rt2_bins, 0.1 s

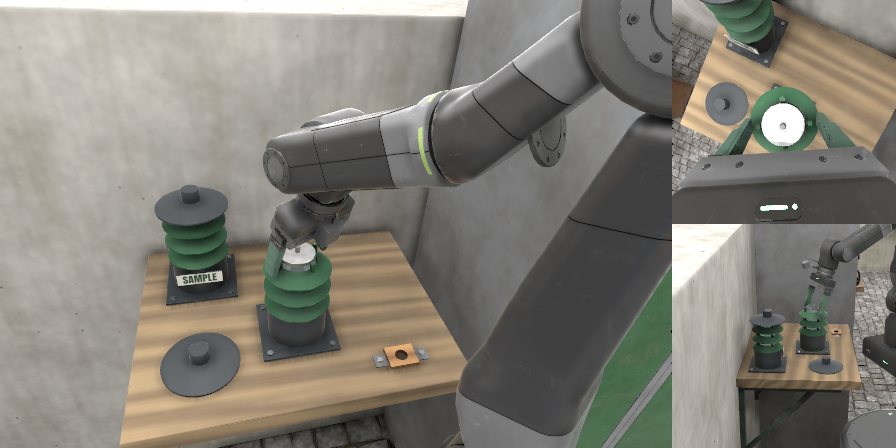R 455 -33 167, 33 2 -94, 7 -100 0, 92. Camera 19 290 596, 61 -56 -56, -64 -77 6

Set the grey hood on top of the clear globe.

0 128 129 136 126 128 133 43
